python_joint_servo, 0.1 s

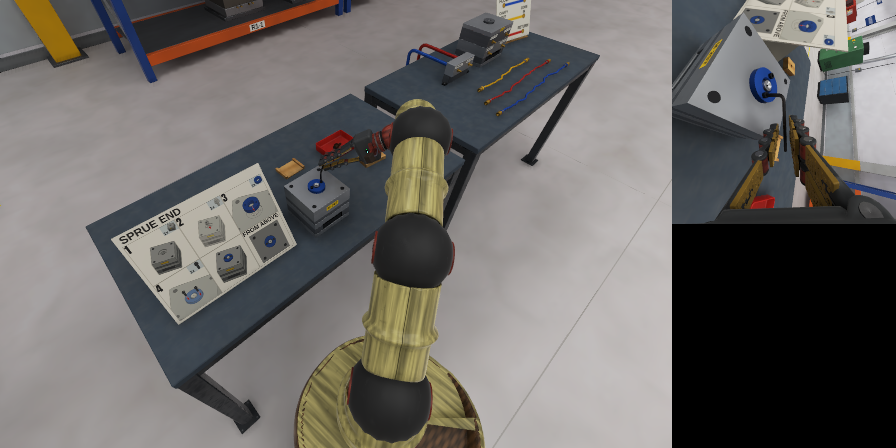R joints 59 43 28 58 63 77 -29, 599 -476 178, 69 54 -49, 48 17 86, 17. Torso joints 244. Camera 27 126 909, 41 -46 -79, -75 -66 0
arm.servo_j([1.027, 0.757, 0.488, 1.013, 1.096, 1.336, -0.505])
arm.gripper.move(0.017)
torso.move(0.244)

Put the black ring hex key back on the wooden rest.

arm.servo_j([1.027, 0.747, 0.492, 1.022, 1.099, 1.325, -0.504])
arm.gripper.move(0.000)
